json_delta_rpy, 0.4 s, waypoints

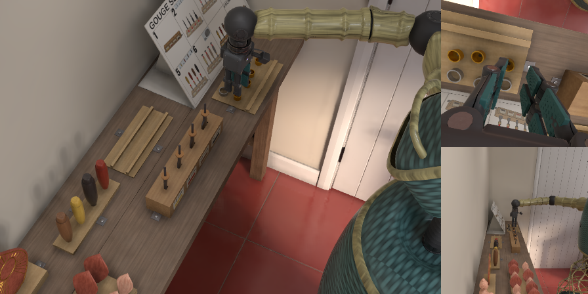R 786 -272 84, -1 0 -100, -29 96 0, 30. Base. Camera -61 630 1497, 41 -41 -81, -68 -74 3

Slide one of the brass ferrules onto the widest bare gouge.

{"arm": {"position": {"x": 5.5, "y": -15.5, "z": -20.2}, "rotation": {"roll": -0.1, "pitch": -0.3, "yaw": 4.9}}}
